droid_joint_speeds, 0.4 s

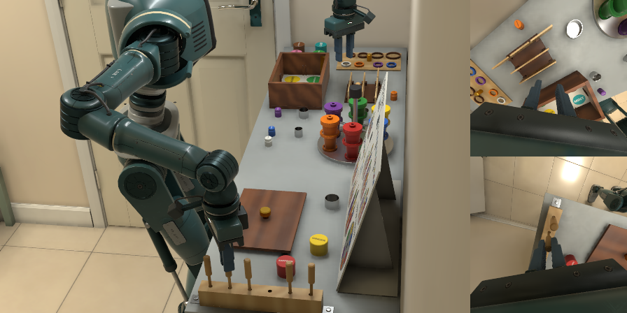R joints 86 116 -98 91 -88 78 -42, 192 -659 108, 0 0 -100, -29 96 0, 12. L joints 90 39 -94 86 -90 86 -9, 520 206 141, 0 0 -100, -83 -55 0, 29. Torso joints 455. Base. Camera 284 -1763 1009, -5 86 -52, 100 1 -8

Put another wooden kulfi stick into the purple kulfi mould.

[0.08, 0.04, 0.53, 0.03, -0.02, 0.61, 0.01, 1.00, 0.00, 0.00, 0.00, 0.00, 0.00, 0.00, 0.00, 0.74, -0.001, 0.000, 0.000, 0.000]
